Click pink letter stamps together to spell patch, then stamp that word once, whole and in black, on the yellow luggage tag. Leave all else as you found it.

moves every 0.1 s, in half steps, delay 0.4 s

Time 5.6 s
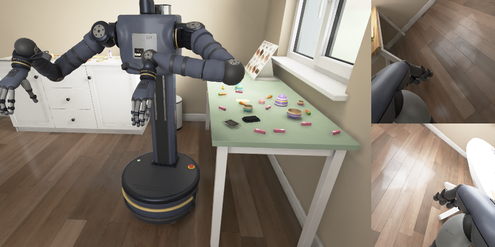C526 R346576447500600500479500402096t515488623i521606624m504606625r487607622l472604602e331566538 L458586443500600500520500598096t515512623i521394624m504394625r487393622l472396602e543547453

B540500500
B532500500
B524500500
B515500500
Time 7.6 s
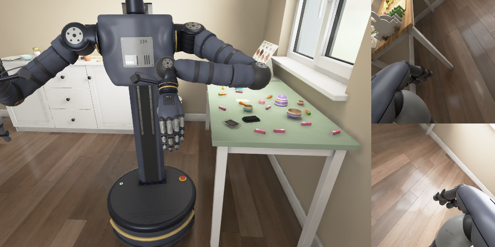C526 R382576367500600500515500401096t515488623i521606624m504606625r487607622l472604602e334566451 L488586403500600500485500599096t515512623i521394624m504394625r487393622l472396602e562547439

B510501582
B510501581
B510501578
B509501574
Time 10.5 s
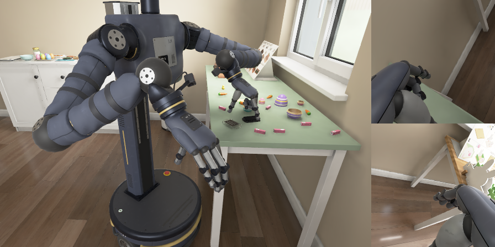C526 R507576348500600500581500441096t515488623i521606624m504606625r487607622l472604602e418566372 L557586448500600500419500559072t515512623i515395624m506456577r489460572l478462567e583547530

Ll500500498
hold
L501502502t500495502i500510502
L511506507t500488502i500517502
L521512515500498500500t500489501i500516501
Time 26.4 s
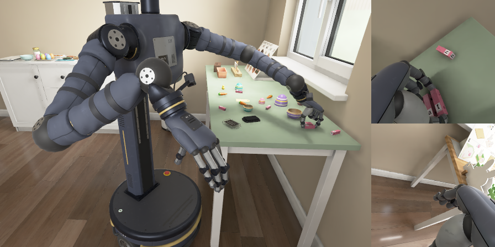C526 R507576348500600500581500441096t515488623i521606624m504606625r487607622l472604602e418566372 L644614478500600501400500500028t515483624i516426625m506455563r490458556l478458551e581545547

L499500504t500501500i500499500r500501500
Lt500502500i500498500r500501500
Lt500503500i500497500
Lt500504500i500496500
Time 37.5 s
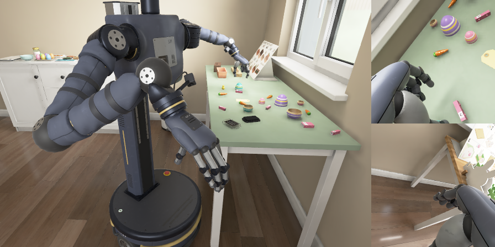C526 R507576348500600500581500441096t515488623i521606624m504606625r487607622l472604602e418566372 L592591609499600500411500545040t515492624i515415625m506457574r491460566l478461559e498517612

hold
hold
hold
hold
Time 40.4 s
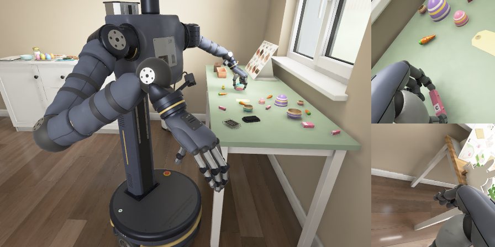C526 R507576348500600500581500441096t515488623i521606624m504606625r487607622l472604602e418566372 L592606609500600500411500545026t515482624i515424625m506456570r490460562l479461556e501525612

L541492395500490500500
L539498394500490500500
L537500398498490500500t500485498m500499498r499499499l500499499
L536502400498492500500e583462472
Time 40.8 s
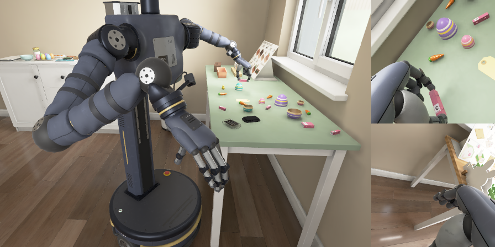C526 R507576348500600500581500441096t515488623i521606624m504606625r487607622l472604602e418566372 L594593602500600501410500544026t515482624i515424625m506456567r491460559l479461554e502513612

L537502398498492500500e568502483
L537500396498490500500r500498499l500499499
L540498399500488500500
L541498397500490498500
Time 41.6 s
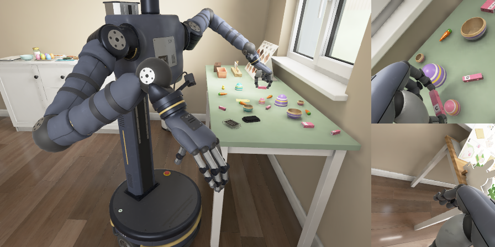C526 R507576348500600500581500441096t515488623i521606624m504606625r487607622l472604602e418566372 L612591555499600500405499531027t514482624i515425625m506455563r490458556l478458551e534504605

L539500394500490500500
L539500394500492498500
L539500396500492498500
L539500394500490500500e565546415
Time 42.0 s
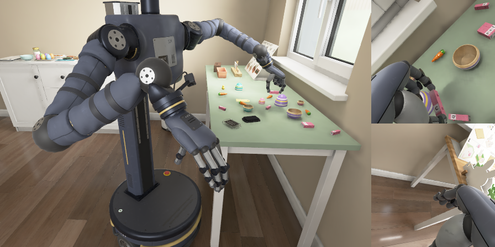C526 R507576348500600500581500441096t515488623i521606624m504606625r487607622l472604602e418566372 L620591535499600500403499525027t514482624i515425625m506455563r490457556l478458551e550517598

L539500394500490500500e561538406
L539500394500492498500e555534400
L537508398500490500500
L536518402500490500500
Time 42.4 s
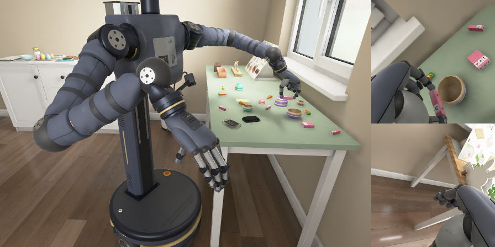C526 R507576348500600500581500441096t515488623i521606624m504606625r487607622l472604602e418566372 L630591510500600500401500517027t514482624i515425625m506455563r490457556l478458551e566530584

L529538421499492498500
L521558447
L510572474
L504576491
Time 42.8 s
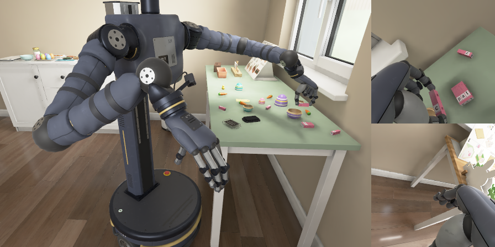C526 R507576348500600500581500441096t515488623i521606624m504606625r487607622l472604602e418566372 L638591490499600500401499511027t514482624i515425625m506455563r490457556l478458551e578538562

L500564498500500500500
L500546500e498512491
L498524500
L500508502
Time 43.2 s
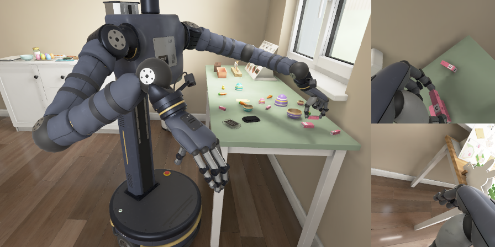C526 R507576348500600500581500441096t515488623i521606624m504606625r487607622l472604602e418566372 L644603474499600500400499506027t514482624i515425625m506455563r490457556l478458551e581545547

hold
hold
hold
hold
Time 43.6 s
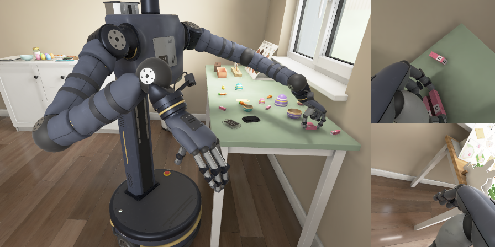C526 R507576348500600500581500441096t515488623i521606624m504606625r487607622l472604602e418566372 L644613474499600500400499506027t514482624i515425625m506455563r490457556l478458551e581549545

L499500504
L499502506
L501502506
hold
L500500502
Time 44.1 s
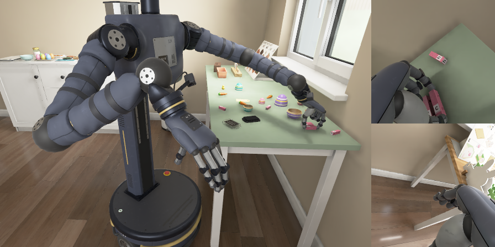C526 R507576348500600500581500441096t515488623i521606624m504606625r487607622l472604602e418566372 L644613474499600500400499506027t514482624i515425625m506455563r490457556l478458551e581549545

L499500504t501489498i501511498
Lt500496500i500504500
L499500504t500501500i500499500
L500500502t500502500i500498500
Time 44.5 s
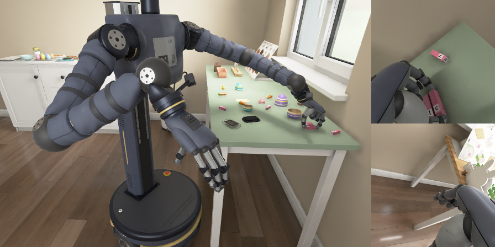C526 R507576348500600500581500441096t515488623i521606624m504606625r487607622l472604602e418566372 L644614475499600500400499506027t514482624i515425625m506455563r490457556l478458551e580549546

Lt500503500i500497500
Lt500504500i500496500
Lt500507500i500493500m500501505r500500503l500502504
Lt501505500i501495500m500502507r500501504l500501503
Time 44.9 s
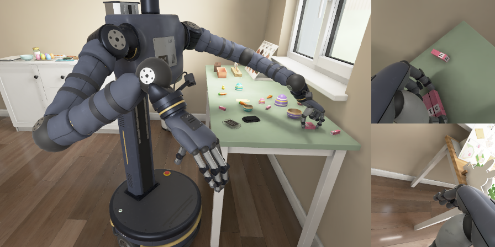C526 R507576348500600500581500441096t515488623i521606624m504606625r487607622l472604602e418566372 L644614476499600500400499506029t514484625i515423625m506455563r490457556l478458551e580549547

Lm500502508r500502507l501502506
L500498500t500502500i500498500m500500506r500501504l500501503
L504484499t500501500m500499504r500499504
L512470495500498500500t500501500m500499503r500500502l500500502
L535464482494482499500
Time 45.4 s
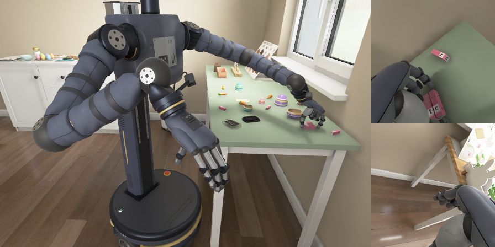C526 R507576348500600500581500441096t515488623i521606624m504606625r487607622l472604602e418566372 L644614476499600500400499506037t514489625i515417625m506456565r490457557l478459552e580549547

L559470467488462499500r500501501
L576482456486452499500r500501501l500500502
L581494453486452497500r500501501
L564500464489462495500r500501501
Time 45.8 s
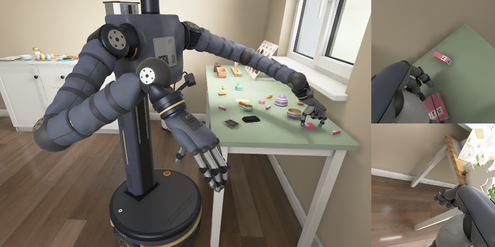C526 R507576348500600500581500441096t515488623i521606624m504606625r487607622l472604602e418566372 L645611476499600500400499506040t515491625i515415625m506457573r490458563l478461556e581548547

L540500477493476496500r500500501l501500501
L521498491497488497500
L509498498
hold
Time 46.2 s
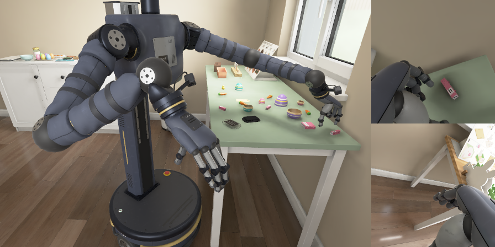C526 R507576348500600500581500441096t515488623i521606624m504606625r487607622l472604602e418566372 L658606468501600491402499479041t515492624i515415625m506457574r490459565l478461559e583548527

hold
L500510500t500498500i500503500
L500522500t500497500i500504500l500500499
L500530500t501492500i501509500m500500498r500500498l500500498
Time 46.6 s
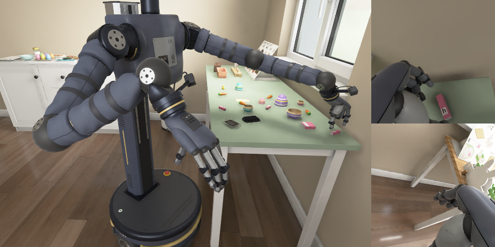C526 R507576348500600500581500441096t515488623i521606624m504606625r487607622l472604602e418566372 L666606464504599487407499464041t515492624i515415625m506456574r490460566l479461560e582547516

L500530500t500494500i500505500m499500500r499500500l500501500
L498524500t500490500i500505500m500500501r500500501l500500501
L500516500t500497500i500505500m500500501r500500501l500500501
L500508500t500497500
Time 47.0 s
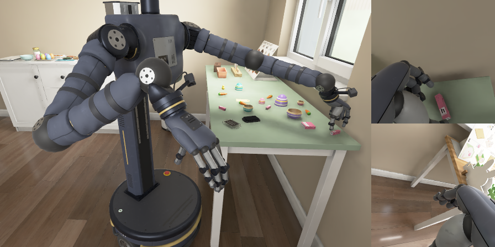C526 R507576348500600500581500441096t515488623i521606624m504606625r487607622l472604602e418566372 L666608464505599487407500464039t515491624i515417625m506456574r490460566l479461560e581548515

hold
Lt500491499i501508499m500500497r500500498l500500498
Lt501486498i501513498r500500497l501500497
Lm500500497
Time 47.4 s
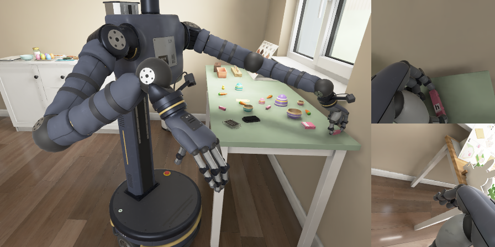C526 R507576348500600500581500441096t515488623i521606624m504606625r487607622l472604602e418566372 L666614463505599487407500464028t515483625i515422625m506457574r490460566l479461560e580550513

Lt501484497i501515497m500500497r500500497l501499497
Lm500500497r500500497
L501502502m500500497l500500498
Lm500500497r500500497l500500498
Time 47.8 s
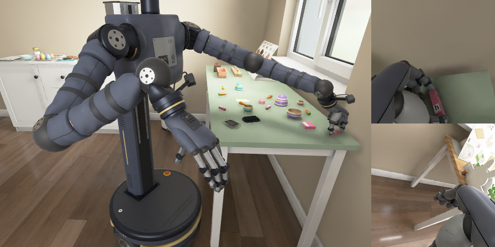C526 R507576348500600500581500441096t515488623i521606624m504606625r487607622l472604602e418566372 L666614463505599487407500464028t515483625i515424625m506456573r490460565l479461559e580550513

hold
Lm500500497r500499497l500499498
hold
L498494500m500500497l500499498
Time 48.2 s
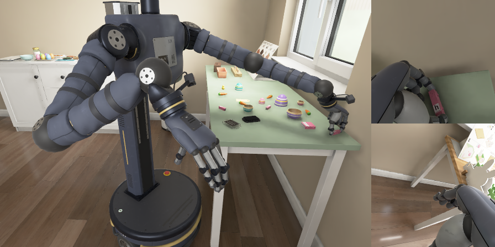C526 R507576348500600500581500441096t515488623i521606624m504606625r487607622l472604602e418566372 L666614464505599487407500464027t515482624i515425625m506456568r490460561l479460555e580550513

L498482500m500499498r499499498
L488470505500504500500e513486540
L473460512500514500500
L450466521500528500500
L430478529500542500500t500485497m500499499r500498499l500499499
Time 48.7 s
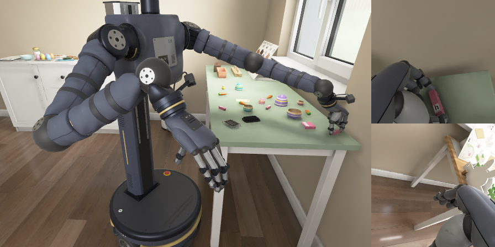C526 R507576348500600500581500441096t515488623i521606624m504606625r487607622l472604602e418566372 L666614464505599487407500464027t515482624i515425625m506456565r491459558l479459553e580550513

L425496530500548502500
L437508524500546502500
L453518516500532502500
L469526511500516502500
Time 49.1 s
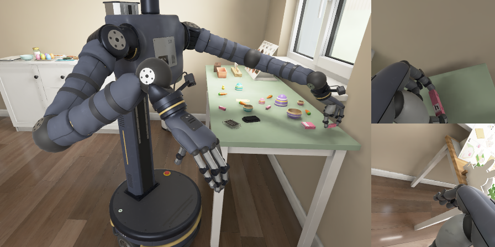C526 R507576348500600500581500441096t515488623i521606624m504606625r487607622l472604602e418566372 L658606466504599487403501478027t515482624i514425625m506455563r490458556l478459552e583548528

L480530506
L491530504
L496520501
hold
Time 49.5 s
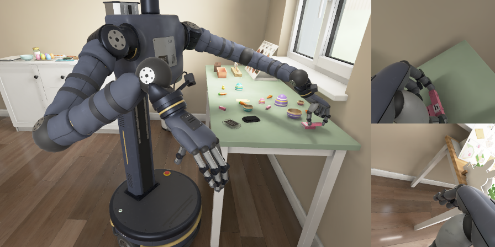C526 R507576348500600500581500441096t515488623i521606624m504606625r487607622l472604602e418566372 L646608471500599487400500505028t515482624i515425625m506454562r490457556l478458551e580548547

L500502500
hold
hold
L500500502
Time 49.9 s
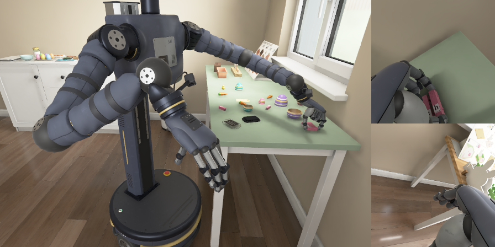C526 R507576348500600500581500441096t515488623i521606624m504606625r487607622l472604602e418566372 L644614472499599487400500506028t515482624i515425625m506454562r490457556l478458551e579550549

L500502502500498500500
L499502504
hold
L499500504
Lt501489498i502511498
L501500504t500496500i500504500
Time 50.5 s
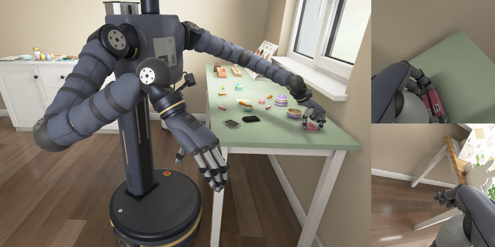C526 R507576348500600500581500441096t515488623i521606624m504606625r487607622l472604602e418566372 L644614472499599487400500506028t515482624i515425625m506454562r490457556l478458551e579551549

Lt500501500i500499500
Lt500502500i500498500
L500500502t500503500i500497500
Lt500504500i500496500
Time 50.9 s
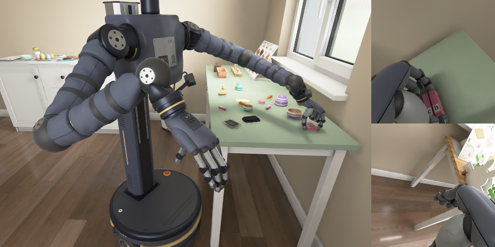C526 R507576348500600500581500441096t515488623i521606624m504606625r487607622l472604602e418566372 L644614473499599487400500505028t515483624i515425625m506454562r490457556l478458551e579551549

Lt500506500i500493500m500501505r500502504l500502503
Lm500501506l500501504
Lr500502507l500501504
L500498500t500502500i500498500m500500506r500500504l500501502
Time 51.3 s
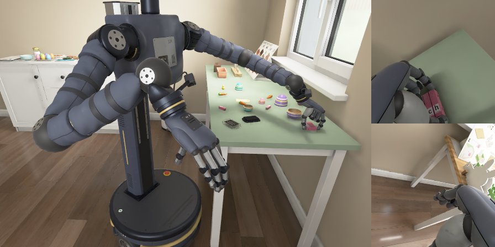C526 R507576348500600500581500441096t515488623i521606624m504606625r487607622l472604602e418566372 L644614473499599487400500505032t515486624i515422625m506454562r490457556l478458551e579551550

L500486500t500509500i500490500m500500505r500500503l501502504
L500470502500502500500i500491500m500501505r500500502l501501504e504480507
L499466504509518498500r500500502l501501504
L499474506521536497500r500500502
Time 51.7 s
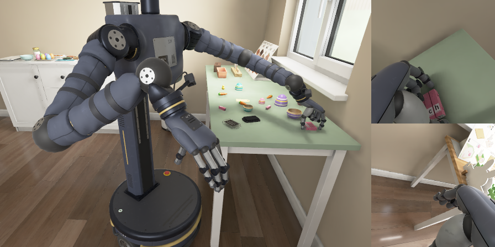C526 R507576348500600500581500441096t515488623i521606624m504606625r487607622l472604602e418566372 L644614473499599487400500505040t514491624i515416625m506456568r490459561l478459555e579551550

L497486503528550494500m500500501r500500502
L498492501529556490500
L496496501528560486500r500501501
L493496503529560482500
